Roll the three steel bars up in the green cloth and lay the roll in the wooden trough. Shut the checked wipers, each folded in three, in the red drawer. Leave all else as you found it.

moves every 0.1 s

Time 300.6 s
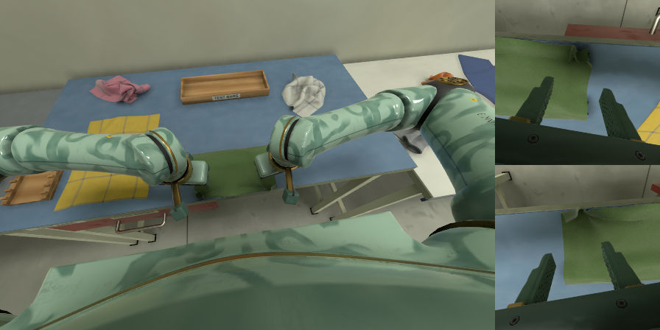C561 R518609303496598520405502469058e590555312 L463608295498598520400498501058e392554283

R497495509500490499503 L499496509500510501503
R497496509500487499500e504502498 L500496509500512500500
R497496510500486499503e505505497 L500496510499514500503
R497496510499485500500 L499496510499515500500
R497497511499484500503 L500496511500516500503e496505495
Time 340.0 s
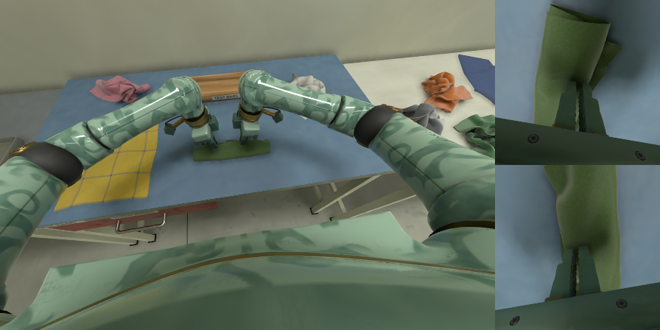C561 R496621339483599497515500401006e572570312 L471620336518598503485500599006e407568287

hold
hold
R500496500 L500497500
R500491500 L500492500
R500489500 L500489500
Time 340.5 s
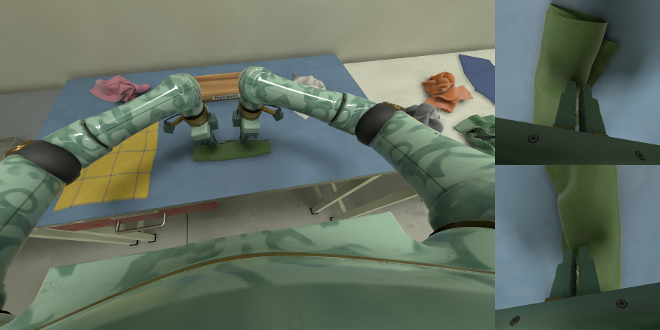C561 R496619339483599497515500401006e572568312 L471618335518598503485500599006e407567287

R500490499 L500489499e500497501
R501493496 L500493496
R502496492 L502497492
R502499487e505504497 L502499488
R502499485 L502499485
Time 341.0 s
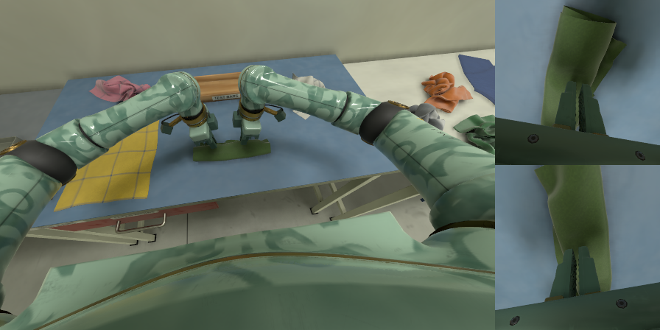C561 R497616335483599497515500401006e574568312 L472616332518598503485500599006e405567286

R502499487 L502499486
R502500490 L501499490
R501500494 L501500495
hold
hold
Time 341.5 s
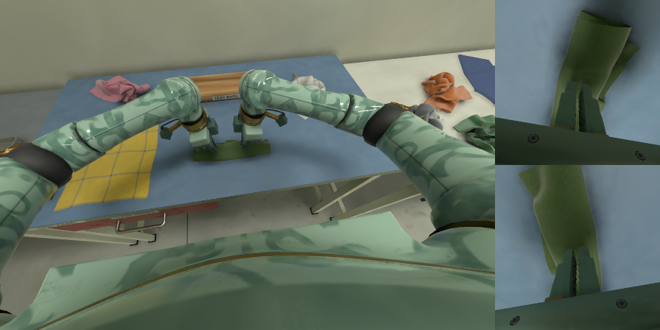C561 R497616331483599497515500401006e576568311 L472616328518598503485500599006e404567285

hold
hold
R500501498 L501501497
R501503496 L501503495
R501505495 L500505495
R501506495 L500506495
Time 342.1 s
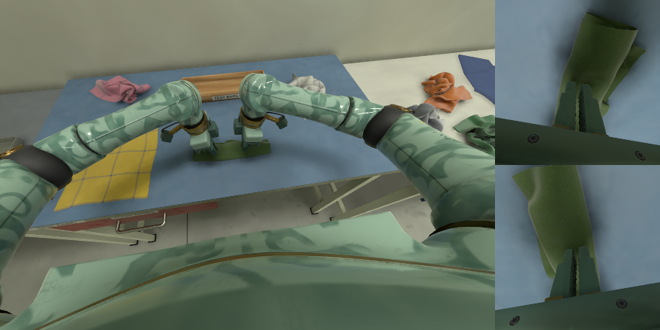C561 R497618330483599497515500401006e576569311 L472617327518598503485500599006e403568285

R500507497 L501507496
R500507498 L501507498
R500507499 L500507499
R500506499 L500506499
hold
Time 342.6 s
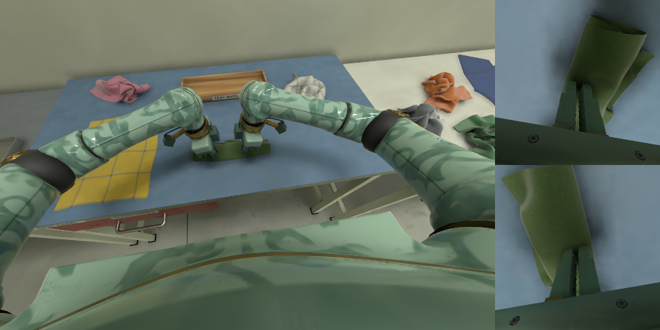C561 R497621329483599497515500401006e576571310 L473621326518598503485500599006e403570284

hold
hold
hold
hold
R500500502 L500502501
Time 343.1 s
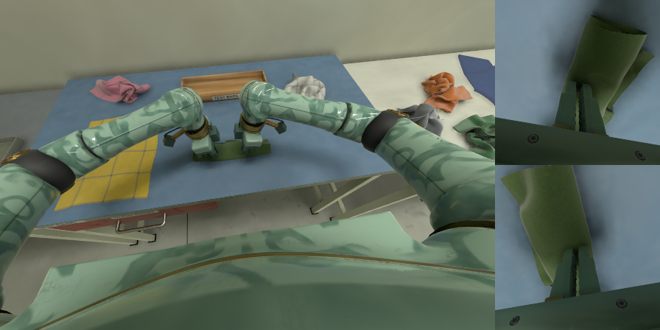C561 R497621329483599497515500401006e576571310 L473621326518598503485500599006e403570284

R500500503 L499502503
R500500504 L499502504
R499500505 L499502504
R499500506 L499502505
R499500507 L499502507
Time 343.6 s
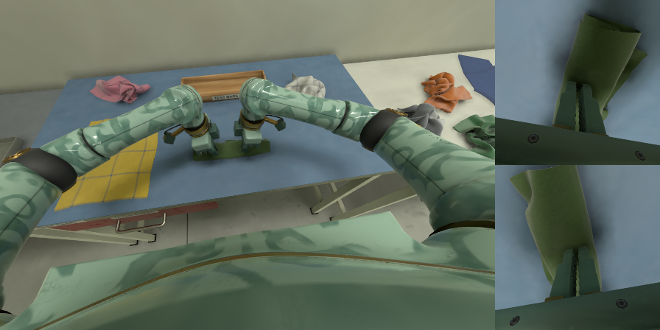C561 R497621332483599497515500401006e575571310 L472621329518598503485500599006e404569284

R499500507 L499502508
R498500507 L499502508
R498501508 L498502508
R498501509 L498502509
R499501510 L498502509
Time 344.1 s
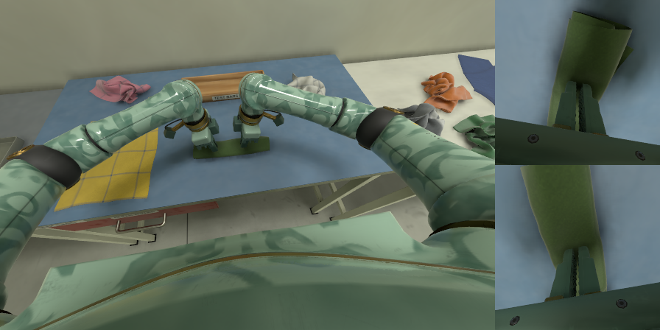C561 R496621336483599497515500401006e573570311 L471620333518598503485500599006e406569286

R499501509 L498502509
R498501509 L498502509
R498501509 L498502509
R498501509 L498502509
R499501509 L498502509
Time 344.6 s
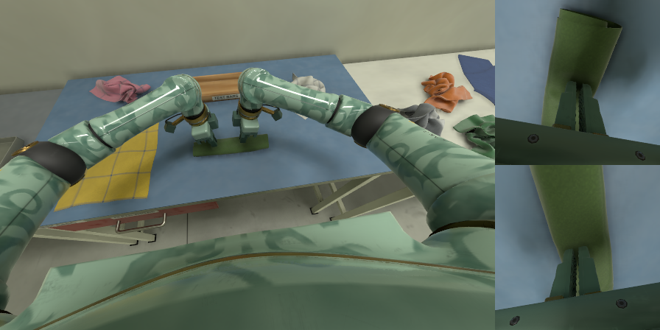C561 R496621341483599497515500401006e571570312 L471620338518598503485500599006e408568287

R499501509 L499502509
R498501508 L499502509
R498501507 L498502508
R499501507 L498502507
R499500506 L499502506
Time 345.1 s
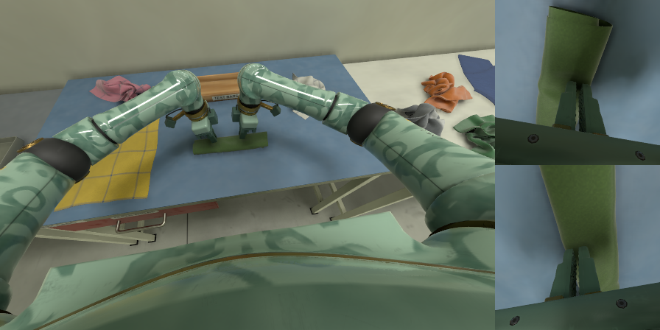C561 R495621345483598497515500401006e568569313 L470620342518598502485500599006e410568289

R499500505 L499502506
R499501505 L499502505
R499500504 L499502504
R500500503
L500502501
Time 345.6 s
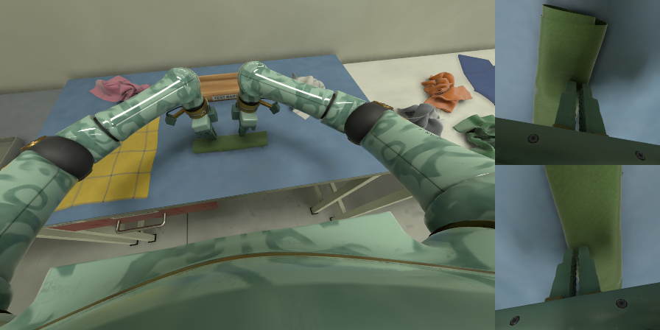C561 R495621348483598497515500401006e567569313 L470620345518598503485500599006e412567289

hold
hold
hold
R500495500 L500497500
R500490500 L500492499
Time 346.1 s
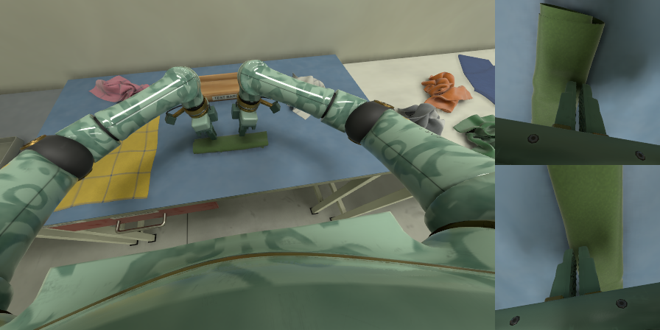C561 R495621348483599497515500401006e567568313 L470620345518598502485500599006e412567289

R500487500 L500487499
R500487499500500500517 L500486499500500501516
R500489498 L500489499
R500492497500500500522 L501492497500500500516
R500493495 L500493495
